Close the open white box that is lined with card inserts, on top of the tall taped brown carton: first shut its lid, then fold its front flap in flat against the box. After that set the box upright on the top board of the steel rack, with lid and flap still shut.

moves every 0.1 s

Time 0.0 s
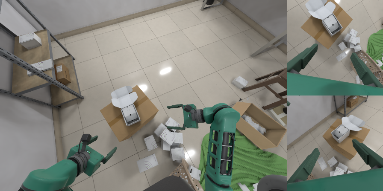C569 R534640271426566508511501599104e566617175 L452630239522593530589494455104e475619146 E475569

hold
B501498502
B502493508
B504486516
B507479524
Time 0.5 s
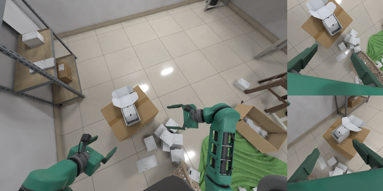C569 R534640271425566508511501599104e565617174 L452630238522593530589494455104e474619146 E475569

B510472532
B512466539
B514460546
B517454553
B519449558
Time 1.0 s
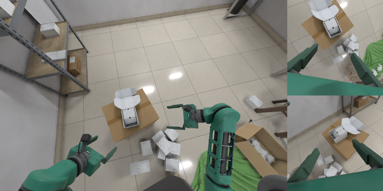C569 R534640271426566508511501599104e564617172 L452630238522593530589494455104e472619145 E475569

B520445563
B522442567
B524438572
B525436575
B525435576
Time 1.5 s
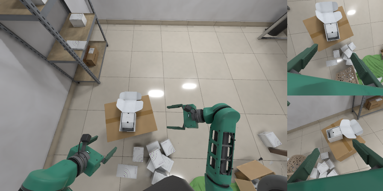C569 R535640271426567508511501599104e563617171 L452630239522593531589494455104e471619145 E475569

B525434576
B526433578
B526435576
B526435575
B525436574
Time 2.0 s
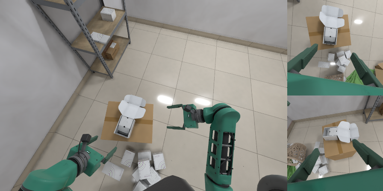C569 R534640271426566507511501599104e563617171 L452630238522593530589494455104e471619145 E475569

B523439571
B521443567
B520447562
B518451557
B516456552
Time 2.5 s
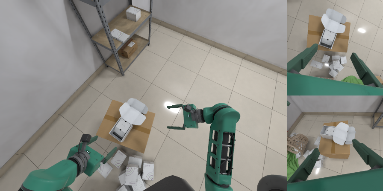C569 R534640271426566508511501599104e564617172 L452630239522593530589494455104e473619145 E475569

B514462544
B512467537
B509473530
B506480523
B504487515
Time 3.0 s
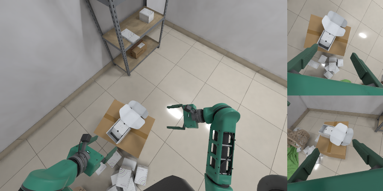C569 R535640271426566508511501599104e566617174 L452631239522593530589494455104e474619146 E475569

B502495507
hold
hold
hold
hold
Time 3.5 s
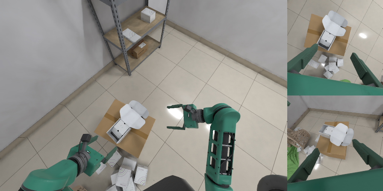C569 R534640271426566508511501599104e566617175 L452630239522593530589494455104e475619146 E475569

hold
hold
E501499
E514487
E540464
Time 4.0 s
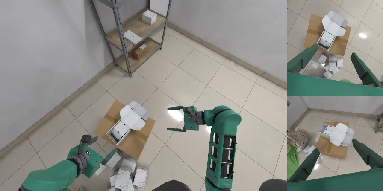C567 R535640269426566510514501599104e565618172 L452631239523593530588494452104e473619146 E477567

E569439
E586424
E581429
E555452
hold
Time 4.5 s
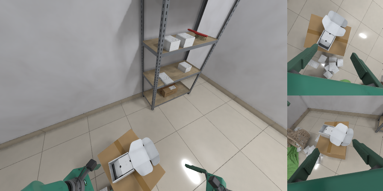C548 R545646247435566537549501587104e536624147 L457637251532593519564494423104e442625157 E499548

hold
hold
hold
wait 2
R495509498504500499490 L497507497499493501493
R489518496508500498481 L494515493499486502486
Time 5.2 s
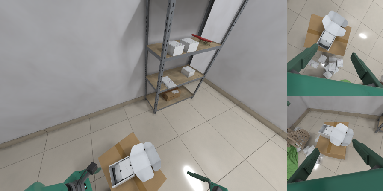C547 R545647246436566539551499586104e534624144 L457638251531593519565494424104e440626156 E500547

R484527492511501496500 L491521489499481502500
R483530491512501496474 L490524488499480502480
R482533492512501495500 L490527489499480501500
R481535494512501495481 L490529489499480501486
R480537494512501495500 L489530489500480501500
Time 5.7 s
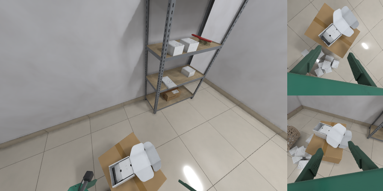C547 R536662243441562552551479583072e530613127 L452650246521594526586495450079e439625141 E500547

R480538494512501495493 L489531489501480501496e497481465
R479539494512502494500 L489532491501480501500e495479468
R480539496512502494493 L490532492501479501495
R481537497511502494500 L490531494502480500500
R483536500511502494493 L491531496503480500495
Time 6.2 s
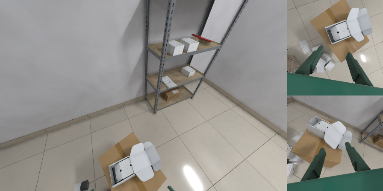C547 R526681241448556564549458576059e551608114 L447666242510594533598496482070e437617127 E500547

R484534501510502494500 L492530497503481500500
R486533502509503494500 L493528499503482500500
R488523503508502496500 L494520500502487500500
L497510500
R497502501
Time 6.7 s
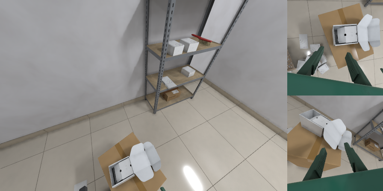C547 R520694242454550573547444568053e584612123 L444677241501593538600496507066e433614123 E500547

hold
L500500500500500500500
L500500501
hold
R500500500e498494503
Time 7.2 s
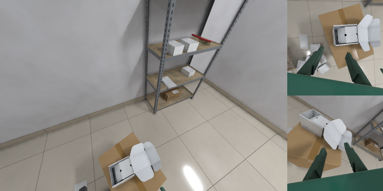C547 R520694242454550573547444568053e584612124 L444677241501593538600496507066e433614123 E500547

R500501500500500499494e499493506 L500501499500499500496e500501500
R495510502503500498500 L498509500501494500500
R489521505507501495488 L495520502503486499491
R486529508510502493500 L494528504504482499500
R488530509510503492488e523525556 L494527505505480499496e491503502
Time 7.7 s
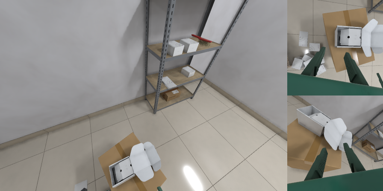C547 R516702243457547577545436563045e593615139 L442685241496591540597494522057e431616123 E500547

R488529510510503493500e509530546 L494527506506480499500
R488527510510503493500 L494525505506480499500
R490524511509503492500 L495522507506481498500
R492520512509503492500 L496520508507481497500
R493517511509503492500 L497518508507482497500
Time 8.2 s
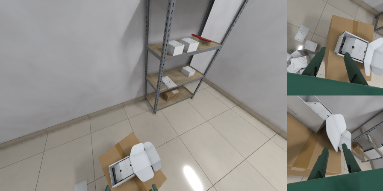C547 R511714249467538587538421549040e592626158 L439696245484587546584488552056e424618127 E500547

R495514509508503492500 L497515507507483498500
R497509506505502495500 L498509504505488498500
R499504503502501498500
hold
hold
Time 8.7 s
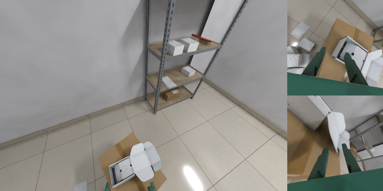C547 R509718252472533590533415541040e587631163 L439700247479585549574481565056e421620130 E500547

L500500500
R499502503501501500496
R497508511503502500500
R494513520504502500488
R491513527
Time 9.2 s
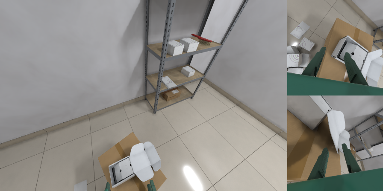C547 R509721255474530592534414538040e581633165 L439700247479585549574481565056e421620130 E500547

R491510528501500500480
R493508524
R496505516
R498503508
hold
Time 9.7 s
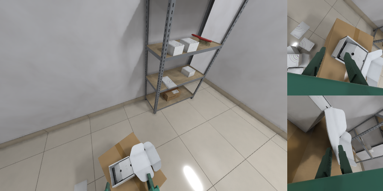C547 R506724266474529592534413537020e572636167 L439700247479585549574481564056e421620130 E500547

hold
R500499500500500500480
hold
hold
hold
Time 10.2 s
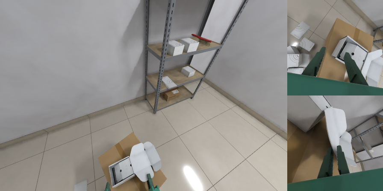C547 R506724266474529592534414537009e572636167 L439700247479585549574481564056e421620130 E500547

hold
hold
hold
hold
hold
hold
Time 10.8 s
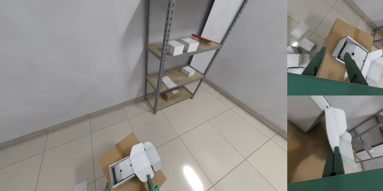C547 R506724266474529592534414537000e572636167 L439700247479585549574481564056e421620130 E500547

R501498500501501498500 L489503497500495498500
R501496500502501495500 L479505494500491496500
R502492500504500491500 L473507493501488495500
R504488501506500487500 L475506494502488494500
R505483502508500481500 L476507495502487494500
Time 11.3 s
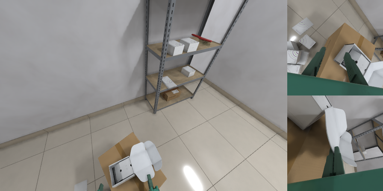C547 R507720266479527594521407531000e573636167 L428703244478586546561475575056e432619126 E500547

R504478502510500476500 L477507496502487494500
R502475501512500472500 L478507497502487494500
R499473501513500470500 L480507498502487494500
R496473499513500469500 L483507500502486494500
R494473498513501469500 L485507501503484494500
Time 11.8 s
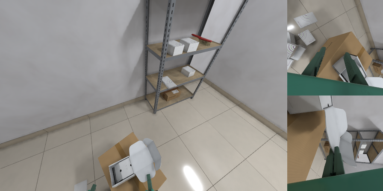C547 R507708266489516598473405513000e575635168 L419706243477587544538467586056e447620127 E500547

R491474496513501469500 L485508501504482493500
R488475495514500469500 L486510502504480492500
R485477494514500469500 L486510504505478491500
R483479493515499469500 L486510504505476491500
R481481492516498470500 L487510504506476491500
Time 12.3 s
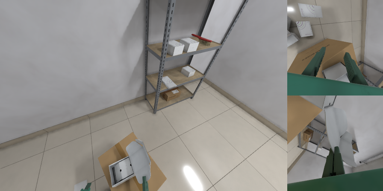C547 R500696263493497600427432493000e571636173 L412711245474587542499457590056e453623132 E500547

R480485491516497470500 L488510503506477492500
R479487490516497471500 L490509503505479492500
R477490489516496470500 L491508503504482493500
R476493489515496470500 L494506503503486495500
R476496489515496470500 L496504501502491497500
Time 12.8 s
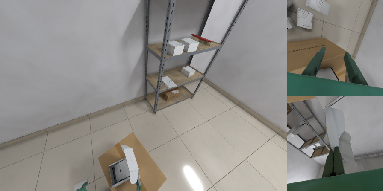C547 R489691258480477595405481476000e564637176 L407715246471587540467452581056e454626137 E500547

R476498489514495470500
R476501489514494470500
R477504489513494470500
R478507489513494469500
R478510490512495469500
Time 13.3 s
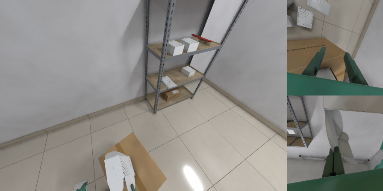C547 R477692253458473587413538469000e562638177 L407716246471587539465452580056e454627138 E500547

R479513490512495468500
R480515491511495469500
R482517492511496469500
R485519493510497470500
R487519493510497471500
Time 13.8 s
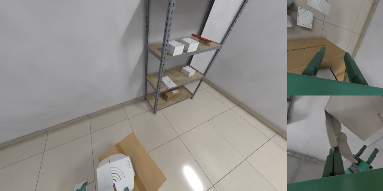C547 R468701249441485579447582476000e562637177 L407716246471587539465452580056e454627138 E500547

R490519495509498473500
R492519496509499476500
R494517497508499479500
R495515498507499482500
R497514498505500484500
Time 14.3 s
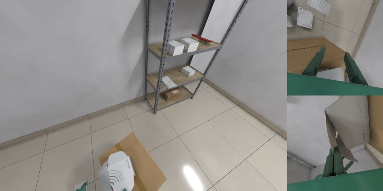C547 R465709247436498577483598488000e561637177 L407716246471587539465452580056e454627138 E500547

R498512499504500487500
R498510499504500490500
R499508500503499492500
R499506500502500493500
R500505500501500495500
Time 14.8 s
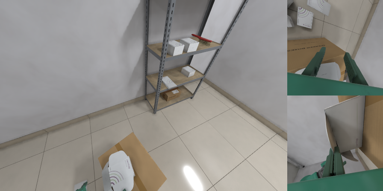C547 R464713247437504577499600494000e560637178 L407716246471587539465452580056e454627138 E500547

R500504500501500496500
R500504500501500497528
hold
hold
R500500500500500500500
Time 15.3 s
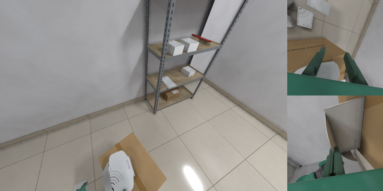C547 R464715247437505577502600495005e559637178 L407716246471587539465452580056e454627138 E500547

hold
hold
R500500500
hold
hold
hold
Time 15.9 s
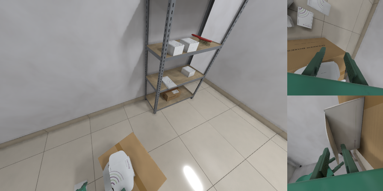C547 R464715247437505577502600495034e559637178 L407716246471587539465452580056e454627138 E500547

R506499493500500500504
R512497485500500500506 L501500501
R519497477
R521497475499499500509 L504501500
R517494484497499499500 L503501501501500499500
